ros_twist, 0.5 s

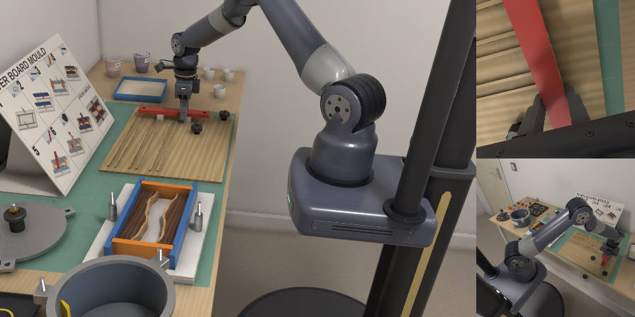R 491 -372 833, 0 0 -100, 4 -100 0, 31. Base. Camera 277 1021 1501, 2 -86 -50, -99 -7 8

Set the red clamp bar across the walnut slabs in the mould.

twist: {linear: {x: -0.001, y: -0.001, z: 0.034}, angular: {x: 0.00, y: 0.00, z: 0.00}}
gripper: {position: 0.017}
cmd_vel: {linear: {x: 0.000, y: 0.000}, angular: {z: 0.000}}
